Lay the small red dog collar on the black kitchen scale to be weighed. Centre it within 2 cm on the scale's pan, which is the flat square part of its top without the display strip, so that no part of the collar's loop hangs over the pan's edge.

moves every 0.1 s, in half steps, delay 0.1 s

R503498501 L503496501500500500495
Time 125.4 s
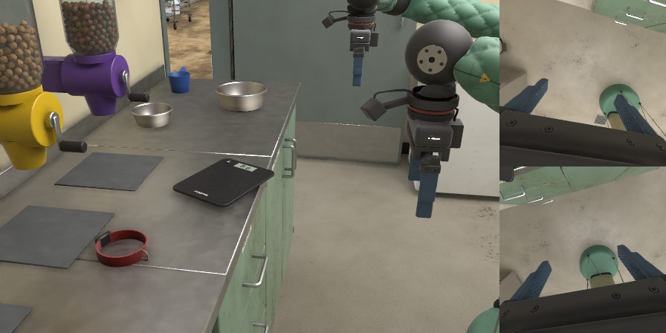C525 R568587565500600500519500598110e621548679 L564593415500600500519500598110e675570362

L492496506501500502500
L473498513502502506489
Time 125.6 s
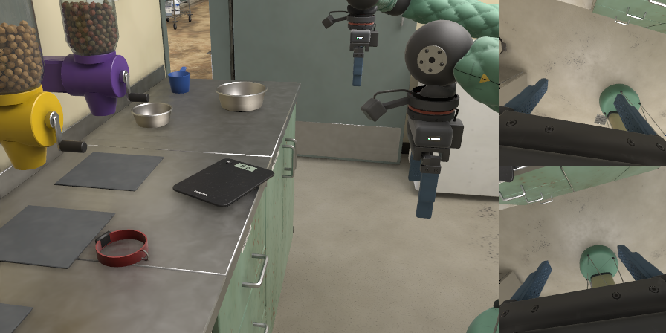C525 R568587565500600500519500598110e621548679 L564593415500600500519500598106e675570362

L449502523503504507500
L433504530503506512495
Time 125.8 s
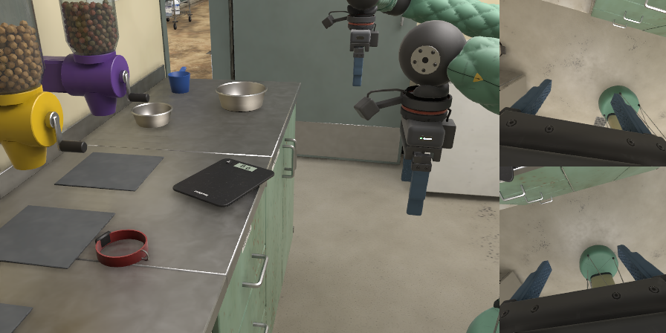C525 R568587565500600500519500598110e621548679 L560593416498600501520499598099e673568363

L418508537504508516500
R503496503 L410510540507508517494e440456527
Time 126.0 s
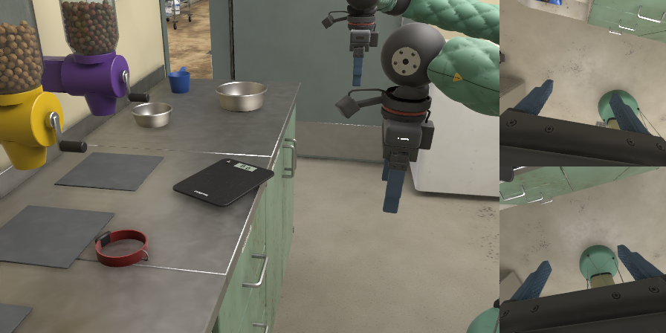C525 R568587565500600500519500598110e621548679 L551594420494600502522499597094e668565365

L402512541507508517500e432450535
L400512542506508519495
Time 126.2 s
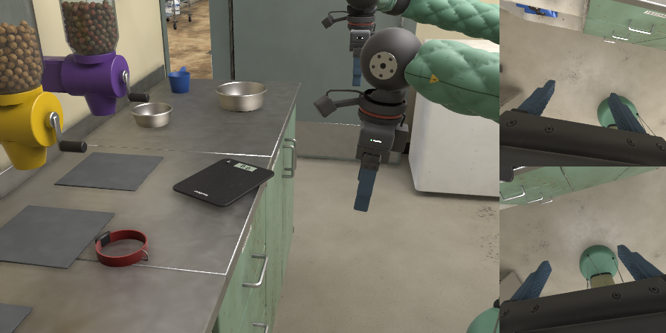C525 R568587565500600500519500598110e621548679 L541596424488599505525498597088e663561367

L400516542506508519500
L401518539506508519494
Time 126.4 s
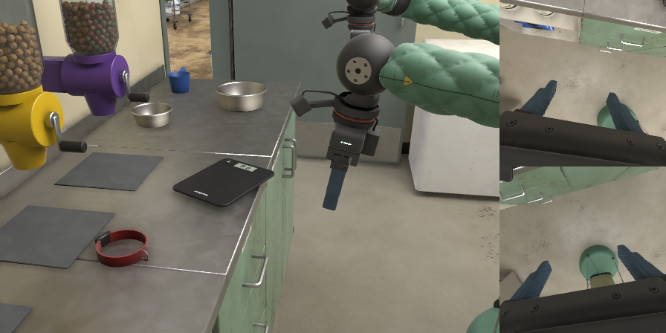C525 R568587565500600500519500598110e621548679 L530598428482598508528498596083e657556370

L401520539508508518500e427476544
L404522540508508518495e428480545
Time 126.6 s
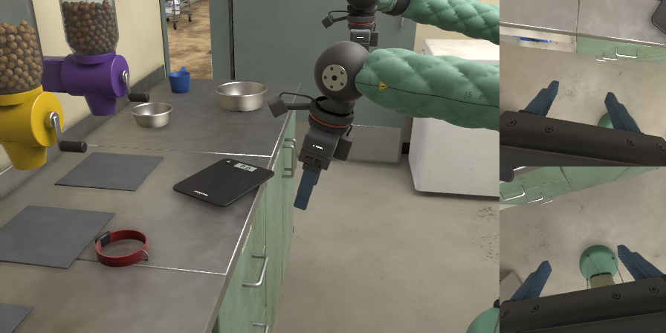C525 R568587565500600500519500598110e621548679 L519601432477597510531497595077e650554374

L404522540506508519500e427486548
L406526539506508519494e426494551
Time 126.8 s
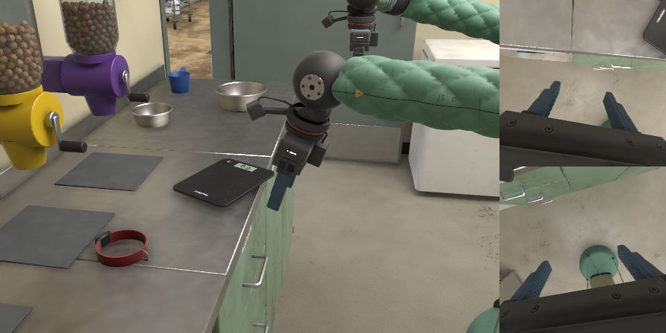C525 R568587565500600500519500598110e621548679 L509603436471595514534497594072e644552378

L406526539506508519500e425500553
L406528539506508519495e424508556
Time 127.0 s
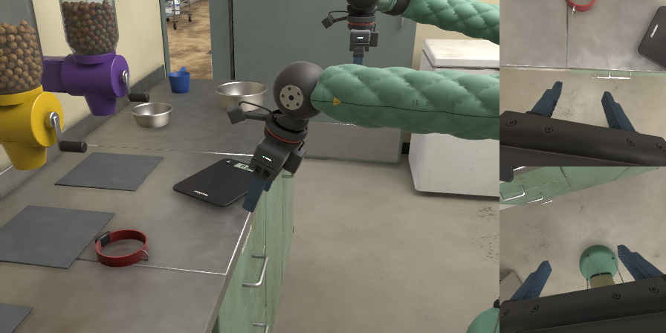C525 R568587565500600500519500598110e621548679 L499607440466593517537497593066e638551382

L406530539506508519500e423514558
L410532538508508518494e425520560
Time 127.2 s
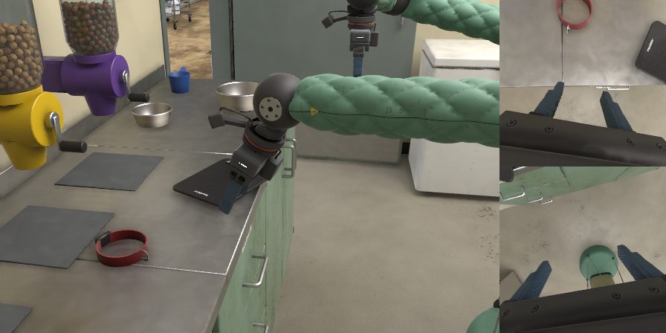C525 R568587565500600500519500598110e621548679 L488610444461590520540498591061e631551387

L410534540508508518500e423524565
L409536540506508519495
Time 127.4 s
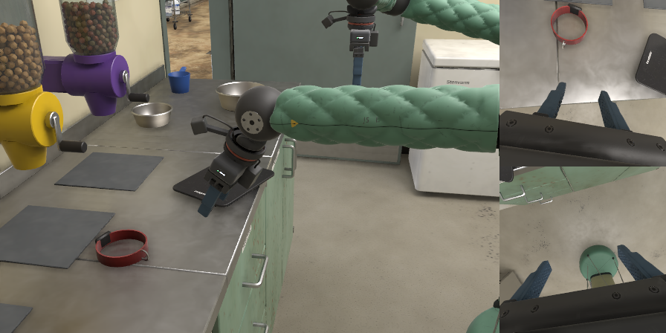C525 R568587565500600500519500598110e621547679 L478614448456587524543498590055e624552392

L412536539505508517500
L414540538504508516500
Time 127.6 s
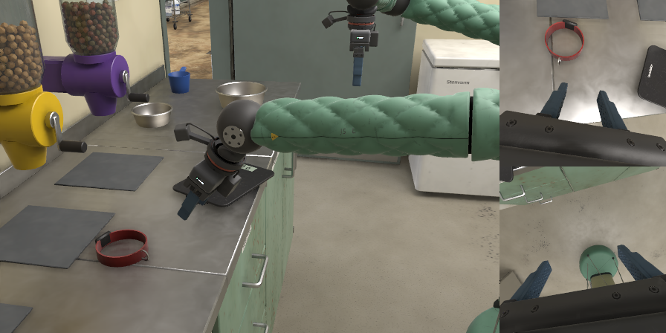C525 R568587565500600500519500598110e621548679 L468619452451583527546499589050e618555398

L420540538505506513500e426548581
L428538535505504511500
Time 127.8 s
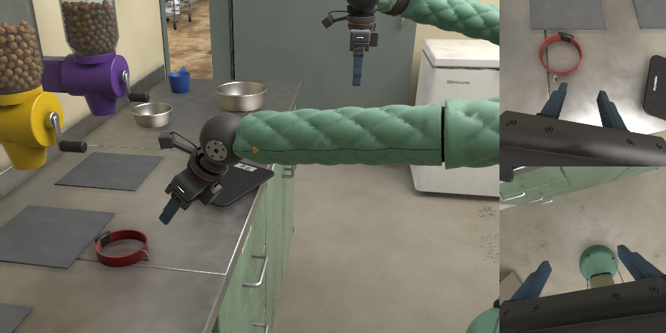C525 R568587565500600500519500598110e621548679 L459623456448580530549499587050e611559404

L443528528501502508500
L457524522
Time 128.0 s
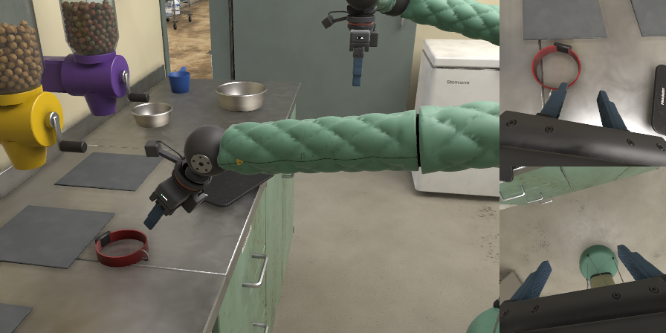C525 R568587565500600500519500598110e621548679 L451628459446578531550500586050e605563411

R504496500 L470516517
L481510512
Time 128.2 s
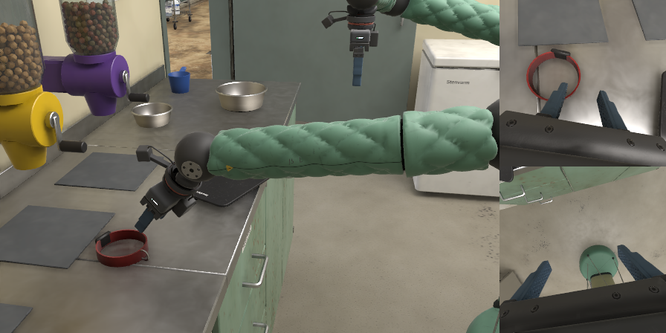C525 R568587565500600500519500598110e621548679 L446631461446578532550500586050e601566416

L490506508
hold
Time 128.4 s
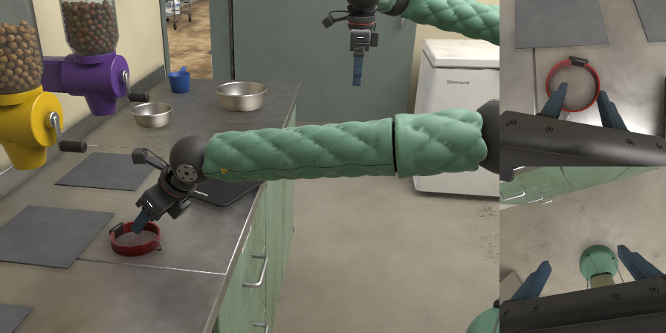C525 R568587565500600500519500598110e621548679 L444632462446578531550500586050e599568419

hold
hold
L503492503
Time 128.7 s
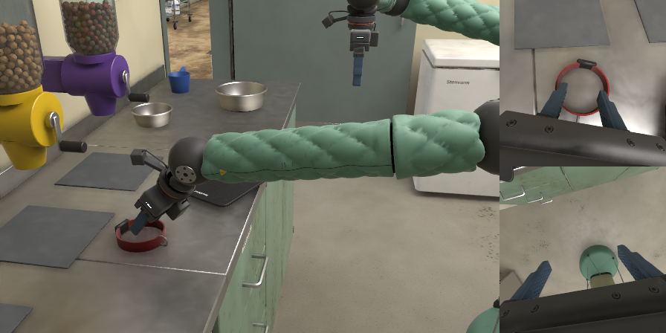C525 R568587565500600500519500598110e621548679 L444632462446578531550500586050e598568420

L509490511498498496500
L516488522497498493500
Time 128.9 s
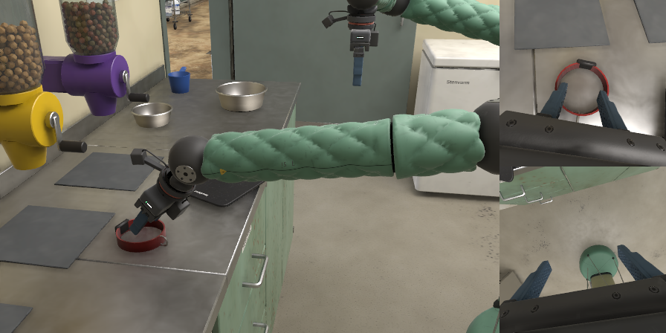C525 R568587565500600500519500598110e621548679 L444632462446578531550500587050e598568420

L525484533494496490500e479488533
L530486540492496486500e478480540
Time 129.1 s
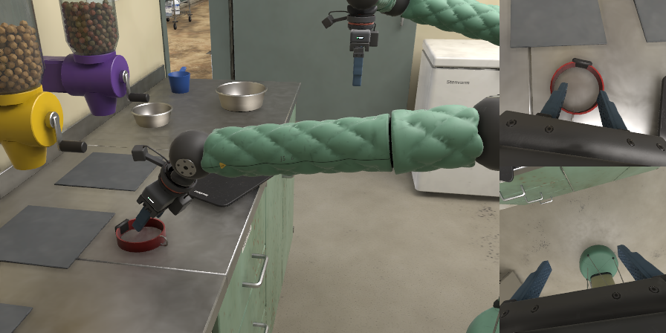C525 R568587565500600500519500598110e621548679 L446631465448580530549500587050e598567420

L524496542493496488500
L514512540494496490500
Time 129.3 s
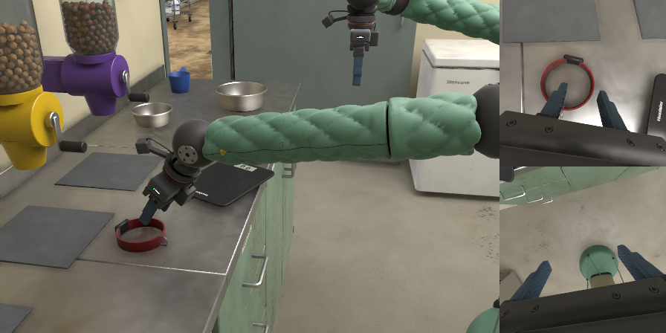C525 R569587565500600500519500598110e621547679 L448630469452583527548500588050e598562421

L499522529
L491526519
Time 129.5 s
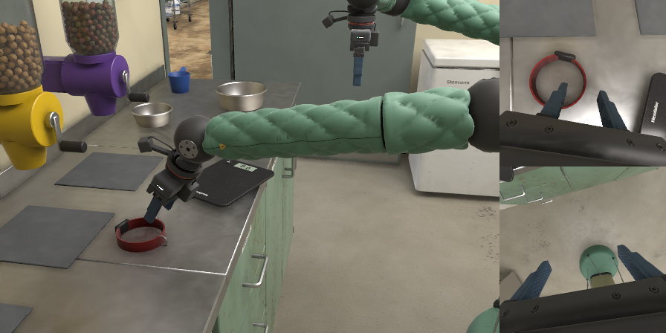C525 R569587565500600500519500598110e621548679 L449632473454585524547500588050e596561424

L490526508
L492518508500500500486
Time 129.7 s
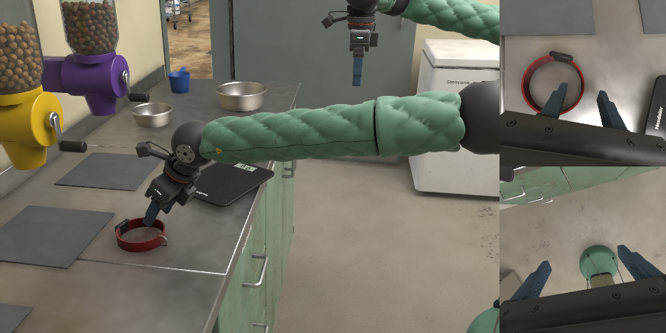C525 R568587565500600500519500598110e621547679 L447636474454586524546500589050e594563427

L496508506
L499504507
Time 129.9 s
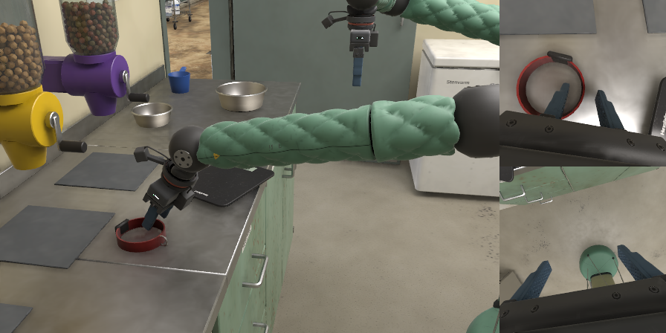C525 R568587565500600500519500598110e621547679 L446638475455586524546500589036e593565428

hold
L503498501
